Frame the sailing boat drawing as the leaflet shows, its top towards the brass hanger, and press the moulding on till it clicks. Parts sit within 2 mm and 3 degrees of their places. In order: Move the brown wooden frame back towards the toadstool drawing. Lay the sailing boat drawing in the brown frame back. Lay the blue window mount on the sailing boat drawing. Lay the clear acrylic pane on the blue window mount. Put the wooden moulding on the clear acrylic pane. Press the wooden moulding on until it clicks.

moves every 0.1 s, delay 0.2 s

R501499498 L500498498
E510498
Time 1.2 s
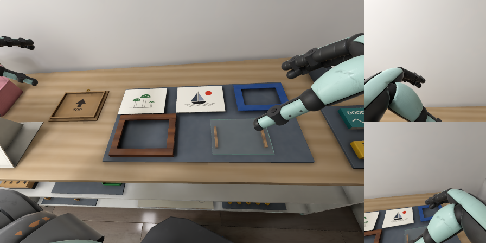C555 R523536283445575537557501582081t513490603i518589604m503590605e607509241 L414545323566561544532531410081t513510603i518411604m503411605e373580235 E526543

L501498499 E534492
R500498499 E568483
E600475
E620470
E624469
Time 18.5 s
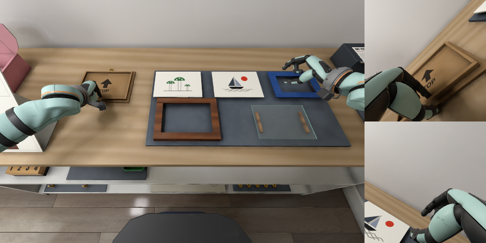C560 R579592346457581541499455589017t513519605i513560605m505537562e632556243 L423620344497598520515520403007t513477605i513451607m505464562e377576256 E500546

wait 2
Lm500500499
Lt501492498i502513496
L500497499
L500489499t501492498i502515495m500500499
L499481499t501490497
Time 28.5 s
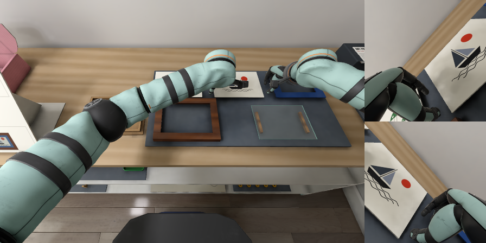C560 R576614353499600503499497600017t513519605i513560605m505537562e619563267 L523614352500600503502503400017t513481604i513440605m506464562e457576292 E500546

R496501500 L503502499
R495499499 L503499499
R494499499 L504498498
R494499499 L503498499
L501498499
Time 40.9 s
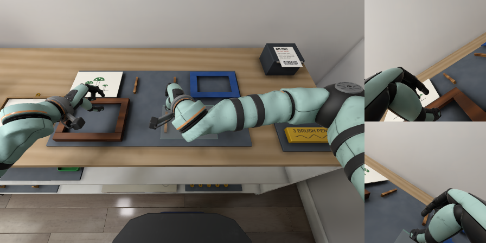C560 R489605331467589532498466594017t513519605i513560606m505536562e576567297 L437605330530589533502534406018t513482604i513439605m506464562e378589234 E500546

R550498516495501495500e537479487 L550497515495499504500t500499500
R550498516495502496500e534479485 L550497515495500505500m500500499
R550498516496502496500e531480484 L550498516496500505500
R550498515496501495500e528480483 L550497516496499504500
R550498515495501495500 L550498515495499504500m500500501
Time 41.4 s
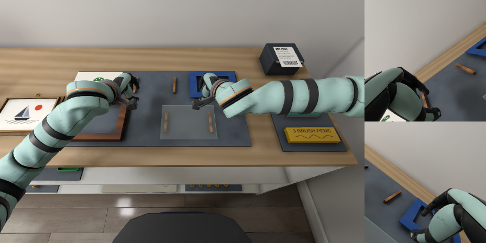C560 R517606340476594524498474597017t513519605i513560606m505536562e597556290 L464605339522594525501525403017t513482604i513440605m505464561e397598260 E500546

R550497516495502495500 L549497515496499505500
R549498516495502495500 L549498516496499505500
R548500515495501495500 L548500515495499504500i500501500m500500499
R540507513493501493500 L541507513493499506500
R530513511491501491500 L531513511491499509500
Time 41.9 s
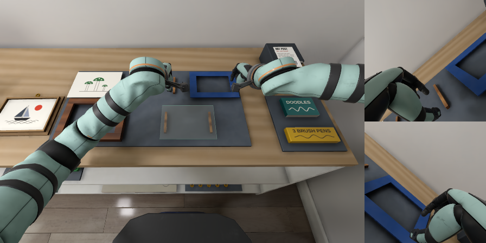C560 R544606349485598516498483599017t513519605i513560606m505536562e611546281 L491605348513598516501516401017t513482604i513440605m505464562e425596279 E500546

R515515506492501491500e489497511 L516515507492499508500
R503512502494501493500e488499512 L504513502494499505500m500500502
R498505500496501496500 L499507499497500502500
R498500499499500498500
L499499499500500500500
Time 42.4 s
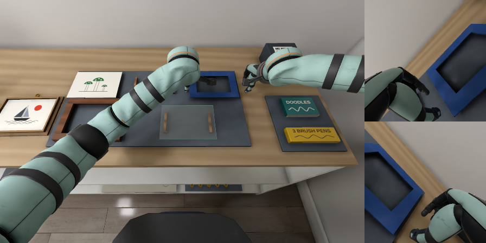C560 R555613353498600504498496600017t513519605i513560606m505536562e609543281 L502612352500600503502503400017t513482604i513441605m505464561e443590286 E500546

hold
hold
R499498499
hold
L498498499
R498498498 L497498499
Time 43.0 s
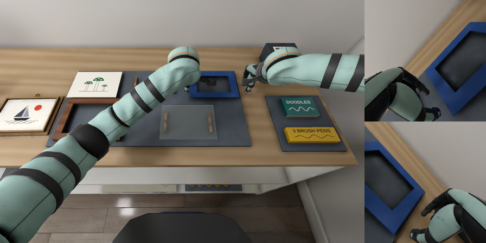C560 R556613353500600503498497600017t513519605i513560606m505536562e609543282 L502613352500600502502502400017t513481604i513441605m505464562e443590286 E500546

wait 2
R499498499
hold
R497501498500501500500 L500503498
R494508497499501499500 L501510496
R494511497499501499500 L501512496500501500500
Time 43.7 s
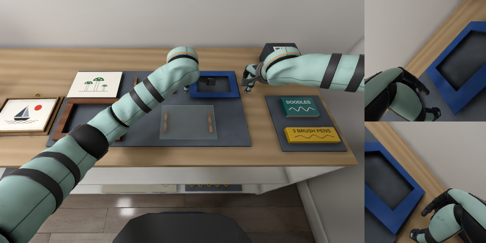C560 R555613353500600503498497600017t513519605i513560606m505536562e609543282 L501613352500600502502502400017t513481604i513441605m505464562e443590286 E500546

R495510498 L501510498
R496506499 L502506499
R495501499 L503502498e501497502
R494499499 L504499498
R494498499 L504498499
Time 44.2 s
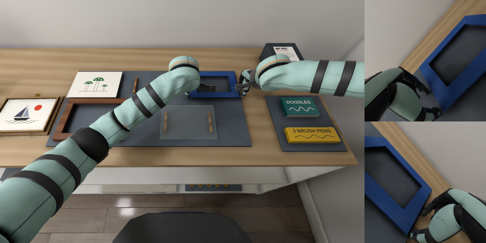C560 R553618352500600502500498600017t513519605i513560606m505536562e607546284 L503618351500600502501502400017t513481604i513441605m505464562e443592285 E500546

R496498499 L503498499
hold
hold
R497487498t502500500 L501487498i500499500e498492506
R497477498 L501476498e496485511
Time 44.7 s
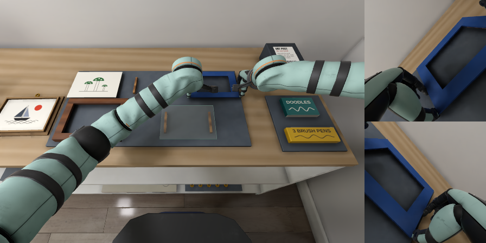C560 R551618352500600502500498600017t511519605i512560606m505536562e606547285 L504619351499600502501502400017t512481604i513441605m505464562e444591285 E500546

R498474499t503500500i501499500 L500474499t502500501e499486510
R497476499 L500477499e502490506
R498484499t503500500 L501484498t502499500i501501500
Rt503500500 L501493498i501502500m500500499
R497497499
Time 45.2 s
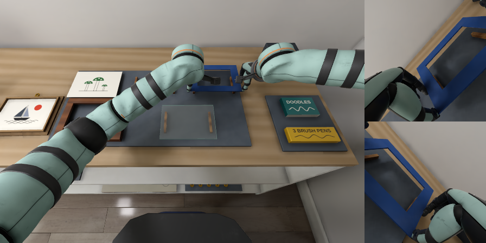C560 R551609352500600502500498600017t512519604i513560606m505536562e607541284 L504609351500600502501503400017t511481605i512440605m505464562e443586289 E500546

Ri500498499
Rt503500500
Rt504500500 B500505500
Rt504501500 B500513500
Ri501500500 B500523500
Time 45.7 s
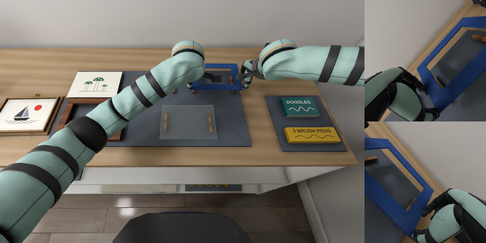C560 R551608352501600502500498600017t512519604i512559605m505536562e607541283 L504608351499600502501502400016t511481604i513440605m505464561e443586289 E500546

B499532500
Rt504501500 B499540500
B500548501
Ri501500501 B500555501
B499560500
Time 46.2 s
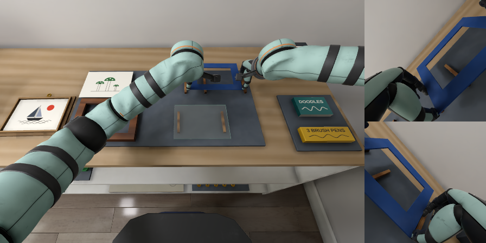C560 R551608352501600502500498600017t512519604i513559605m505536562e606541284 L504608351499600502501502400016t511481604i513440605m505464561e442586289 E500546

Rt505501500 B499564500
B499566501
B499568501
B499568500
B499567500
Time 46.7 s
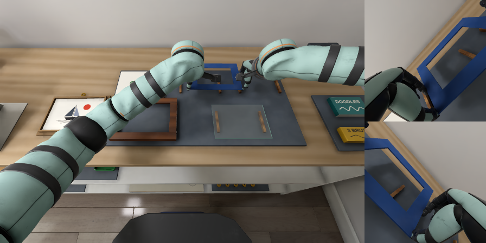C560 R551608352501600502500498600017t513519604i513560606m505536562e607541284 L504608351499600502501502400016t511481604i513440605m505464561e443586289 E500546

B499564501
Ri500499499 B499559501
Rt504502500 B500554500
B500548500
B499541500
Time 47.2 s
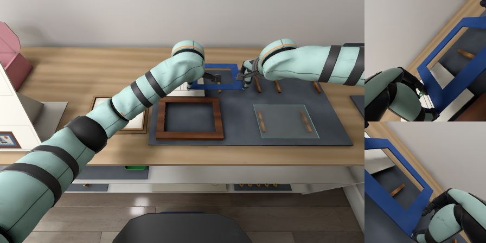C560 R552608352501600502500498600017t513519604i513560606m505536562e608541283 L505608351500600502501502400016t511481604i513440605m505464561e444586289 E500546

B499532500
Rt504501500 B500523501
B500513501
hold
Ri500499501
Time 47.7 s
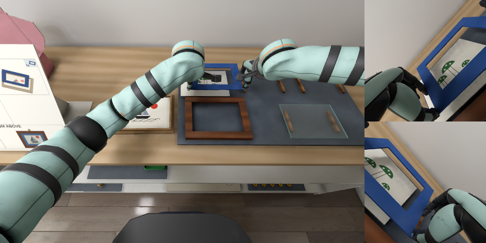C560 R552608352501600502500498600016t513519604i513560605m505536562e607541284 L505608351500600502501502400016t511481604i513440605m505464561e444586289 E500546

hold
hold
hold
Ri501500500
hold
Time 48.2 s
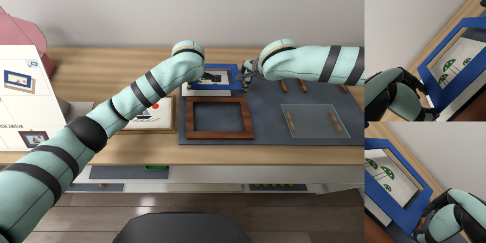C560 R551608352500600502500498600016t513519604i512560606m505536562e607541283 L504608351499600502501502400016t511481604i513440605m505464561e443586289 E500546

hold
R488497494i500500499 L492498493
R477497488499500500500 L480498488499500499500
R466496483i500499499 L469497483
R458496480499499500500 L462498478498500500500
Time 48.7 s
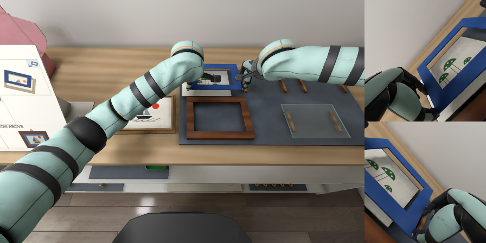C560 R550608351500600502500498600016t513519604i513560606m505536562e606541284 L503608350499600502501502400016t511481604i513440605m505464561e442587288 E500546

R455497478498499500500 L459498476498500500500
R454497477 L458498476498499500500e466511484
R454497476498500501500 L457498476497499500500
R454497476498500501500e466498518 L457498476497500500500
R454497476498499500500t504500500i500500501 L457498476497500500500
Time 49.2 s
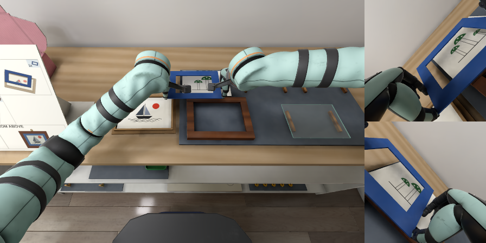C560 R530608341501600499499501600016t513519604i513559605m505536562e597542291 L483608340500600500502500400016t511481604i512440605m505464561e425595280 E500546

R454497476498499500500 L457498475
R454497477498500500500 L458498475497500501500
R455498477497500500500t505501500 L458499476497500501500
R458501479496499500500i501499500 L461502479495500500500
R464505484494499500500 L467506484493499500500
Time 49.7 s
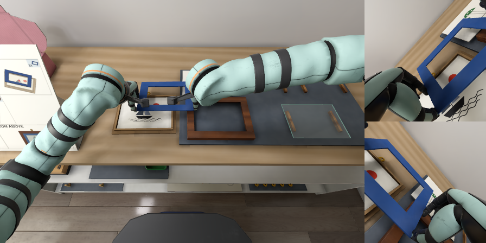C560 R506607328501600495498505600017t512519604i512560606m505536562e578541299 L459608327501600496503496400016t511481604i512440605m505464561e406599267 E500546

R476508491493500500500 L480509491493500500500
R488509497494500500500 L492510498493500499500
R496505500496500501500 L499506500
Ri501499499
hold
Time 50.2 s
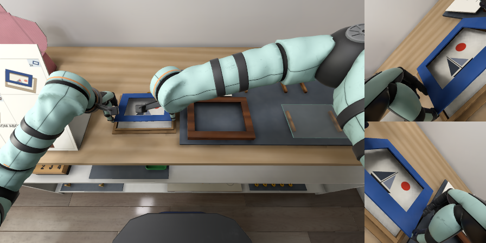C560 R492611322503599485498515599017t513519604i513560606m505536562e564543302 L445612320502599486503486401016t511480604i512440605m505464561e395597258 E500546

Ri500500499 L502498498
R498498498500500500500 L502499498
R498500497 L502501497
R498502496500500499500 L502503496499500499500
R498502497 L501504496499500498500
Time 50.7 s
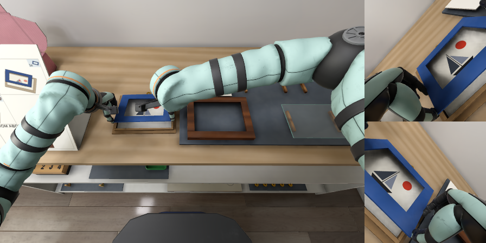C560 R491612322502599483498517599017t513519604i513560605m505536562e563544302 L444613320502599485503485401016t511480604i512440605m505464561e395598258 E500546

R498501498500500499500 L501504498
R497501499i501499501 L501502499
R497500500 L500500499
R498502500500500502500 L501499500500501501500
R500505499500500504500 L503499500501501503500
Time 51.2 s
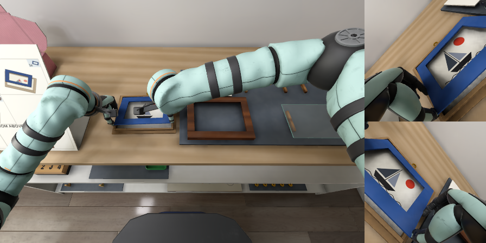C560 R490613321504598483498517599017t513519604i513560605m505536562e561545302 L444616319504599484503483401016t511480604i512440605m505464561e395599255 E500546

R500504499501500503500t505502500 L504500500501500503500
R500501500
R499499500
hold
hold
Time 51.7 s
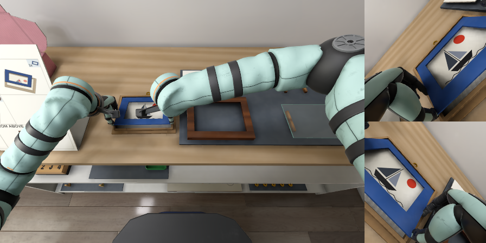C560 R490616322501599484497516599016t513519605i513559606m505536562e562547302 L443616320500599484504484401016t511480604i512440605m505464561e395599256 E500546

hold
R500498499500504501500i500500499 L502499499500497500500
R501498499500507501500 L501499500501494499500
R501498500502507500500 L501499499502494499500
R500499500504506500500 L501499499503494500500
R500499499506504500500 L501499498505496501500
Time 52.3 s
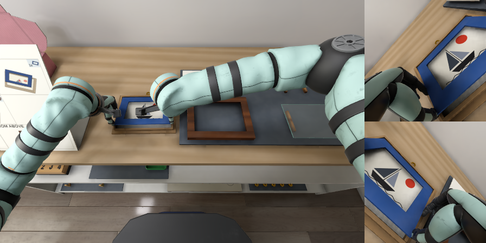C560 R490616322500599484502516599016t513519605i513559605m505536562e562547302 L443616320502599485508485401015t510480604i513441605m505464561e395599256 E500546

R500500498508503500500t505500499 L501500498508497500500
R500500497509502501500 L501500498510498500500t503499500m500500499
R500500498509502501500 L501500498510498500500
R501500499506501500500t504500500 L500500499e502506491
R503499500503501500500t504498501i499502501 L499499500
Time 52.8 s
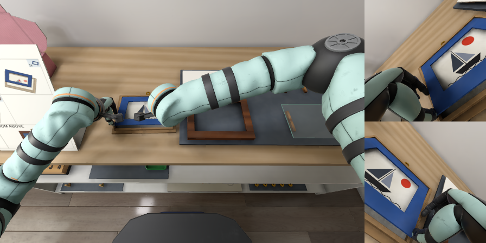C560 R491617322499600496509505600016t513520604i513559605m505536562e560546302 L443617320502600497515496401015t509480604i513441605m505464561e395602251 E500546

R504499500t504497501i500502501 L497498500t503501500i499499500m500500501
R505498501 L496497501t503502500i500498500
R504492500t501498500 L497493500501500500500t502503500i500497500m500500502
R503488498t499499500 L499488498
R502488498504498503500t497500500 L499488498504502497500
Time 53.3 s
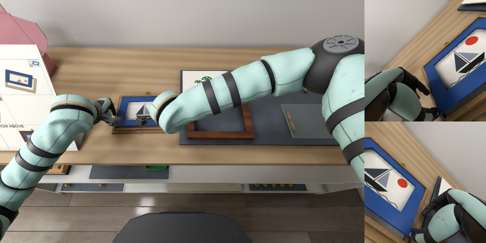C560 R492617323498600501510499599019t516517605i513561606m505536562e560547302 L441617321502600501516501401016t512481604i513441605m505464561e395603249 E500546

R502490499508496507500t497500500 L499490500508504494500
R502490500511495509500t497501500 L499490500512505492500
R502490500513495510500 L499489501514506491500
R502490500513494511500 L499489501514506490500
R502490501513494512500 L499490501514506489500
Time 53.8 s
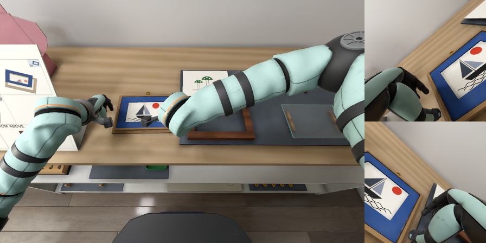C560 R493612323489599511506489599020t514517604i513561606m505536562e566546302 L441612321511599512511511401019t513483604i513438605m505464563e391602243 E500546

R501490501514494512500 L499490501514507489500
R501491501513494511500e520521493 L499491501514506490500
R502492500511495508500e518522493 L499493501511505492500
R502494500508497506500e513516494 L500494500508504494500
Re507509497
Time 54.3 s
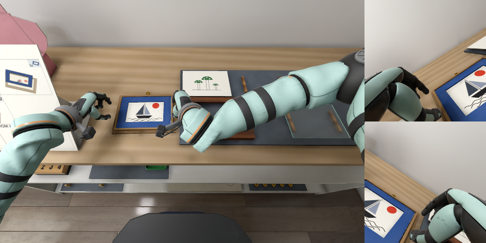C560 R492607325467589532499466594019t513517604i513561606m505536562e577552300 L441607323531589534504535406019t513483604i513438605m505464563e387602229 E500546

hold
R501499499501500501500
hold
R501499499500500500500
hold
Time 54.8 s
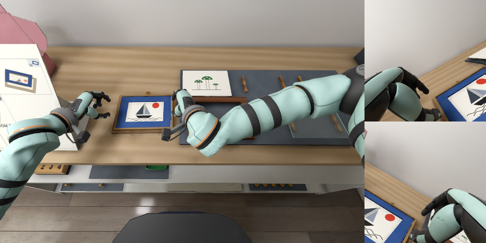C560 R492605325461584537499459591019t513517604i513561606m505536562e580557298 L440605323537584539503541409019t513483604i513438605m505464563e387602226 E500546

hold
hold
R501499500
R502499500 L502498499
R502499499
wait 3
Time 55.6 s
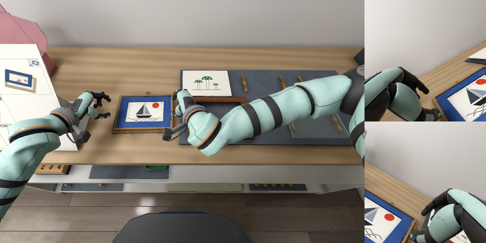C560 R493605325461584537499459591019t513517604i513561606m505536562e581557298 L441605323537584539503541409019t513483604i513438605m505464563e387602226 E500546

B499494500
B498483500
L504497499 B496472501
B495461501
B494452501
B493445501
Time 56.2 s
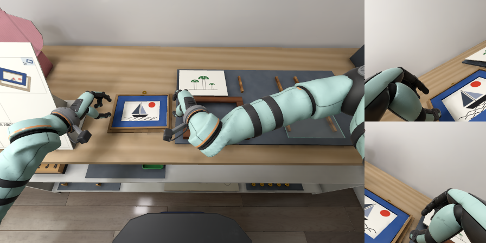C560 R494605325461584537499459591019t513517604i513561606m505536562e583557297 L442606323538584539503541409019t513483604i513438605m505464563e389602226 E500546

B492440501
B491437501
B491436501
B492437501
B492441501
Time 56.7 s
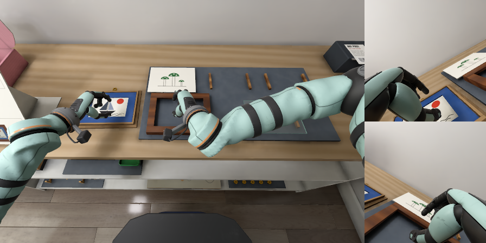C560 R493605325461584537499459591019t513517604i513561606m505536562e585557297 L441605323537584539503541409019t513483604i513438605m505464563e391602225 E500546

B493447500
B494455500
B496465501
B497476501
B498488500
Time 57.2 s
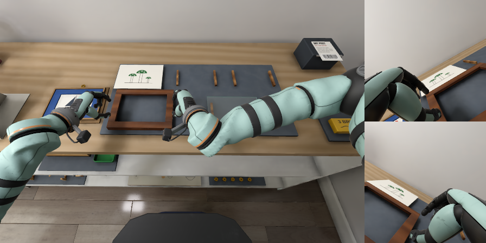C560 R492605325461584537499459591019t513517604i513561606m505536562e582557298 L440605323537584539503541409019t513483604i513438605m505464563e388602226 E500546

hold
hold
hold
hold
hold
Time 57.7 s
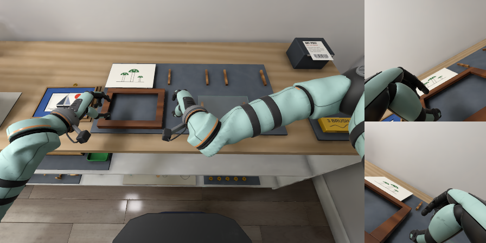C560 R493605325461584537499459591019t513517604i513561606m505536562e581557298 L441605323537584539503541409019t513483604i513438605m505464563e387602226 E500546

hold
hold
R502498499i500498500 L502499499
R512498498499500499500t500501500e512502495 L512498499499500501500t500499500
R525498498497501497500m500500499e524503491 L525498498497500503500m500500499
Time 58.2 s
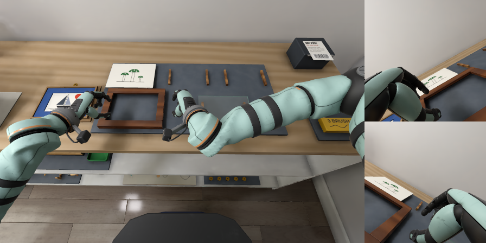C560 R493605325461584537499459591019t513517604i513561606m505536562e581557298 L441605323537584539503541409019t513483604i513438605m505464563e387602226 E500546

R538498497495502496500m500500501e533493487 L538497498496499505500m500499500
R547499497494502495500t500501500m500500501e538482484 L547497498495499506500i500501500m500500499
R551498496494502494500e539476480 L551496498494499506500m500500499
R552498496494502494500e538476477 L552497497493499506500
R552497496494502494500e537475473 L552497497493499506500
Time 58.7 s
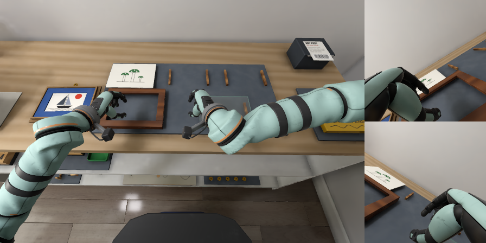C560 R505605324466588533499464593017t513518604i513560606m505536562e595554292 L453605323533588535502537407019t513482604i513438605m505464562e397609237 E500546

R552498496494502493500e533475471 L551498498494499506500t500499500i500501500m500500501
R551498497494502493500e530474469 L551497498494499506500
R551499497493502494500 L552498497493499506500m500499500e553497527
R551498497493502494500 L551498497493499506500m500500499e542487532
R549499497493502493500 L549500498493499507500m500500499e535481534
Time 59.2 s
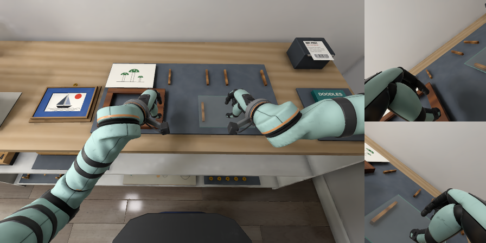C560 R537605322479595523499476597017t513519604i513560606m505536563e614540277 L484605322521595524501524403017t513482604i513440605m505464562e426615255 E500546

R540507497491502491500 L541507499492499508500e531481529
R528513499490502489500 L530513499490500509500e526484521
R515515500491502490500 L516514499491500508500m500500501e518490512
R504512500493501493500 L505512500494500506500e510495504
R499506499 L500507500497500503500m500499500e503498501
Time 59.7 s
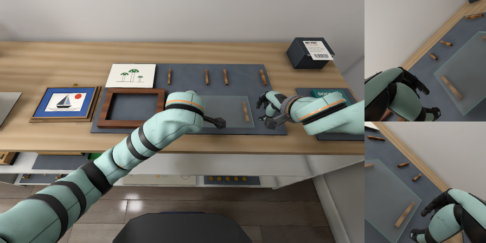C560 R561609321493599509500491600017t513519604i513560606m505536563e622532264 L507609321505599509500509400017t513481604i513440605m505464561e445606271 E500546

Lm500500499e500499501
R499498499500500499500 L499498498
R499498499
hold
hold
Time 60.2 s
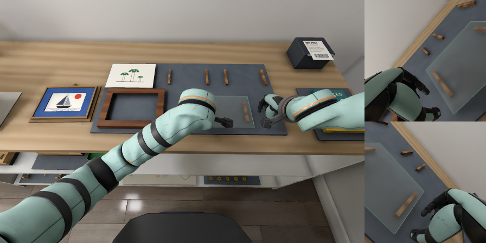C560 R562612321500600503500497600017t513519604i513560606m505536563e621533267 L509613321500600503500503400017t513481604i513440605m505463561e448606271 E500546

hold
R498498499 L498498499
hold
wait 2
R496506498 L500506498
R494513498 L501513497499500499500
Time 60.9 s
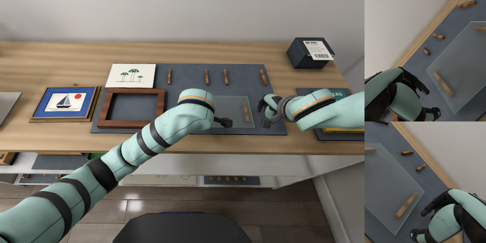C560 R562612321500600503500497600017t513519604i513560606m505536563e620533267 L508613321500600503500503400017t513481604i513440605m505464561e448606271 E500546

R495513498 L501513498
R496509499 L501509499
R496503499 L503504498
R495500499 L504500498
R494498499 L504498499
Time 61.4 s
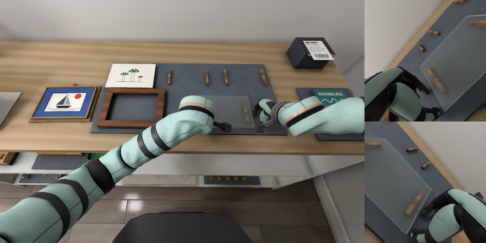C560 R560618321500600503500497600017t513519604i513560606m505536563e619537270 L509618321500600502500502400017t513481604i513440605m505464561e446606270 E500546

R495498499 L504498499
R496498499
L501498499
hold
Ri500500499
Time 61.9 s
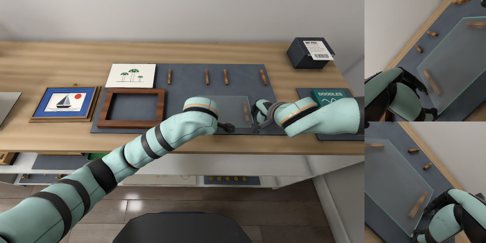C560 R558619321500600503500497600017t512519604i513560606m505536563e618537272 L511619321500600502500502400017t512481604i513440605m505464561e448606271 E500546

R498496499t502500500 L501496499
R498487499 L500487499e503496504
R498478499 L500478498e508495504
R497474499t502501500m500500499 L500474498
R497476499 L500476499
R498484499t501501500m500500498 L501485499
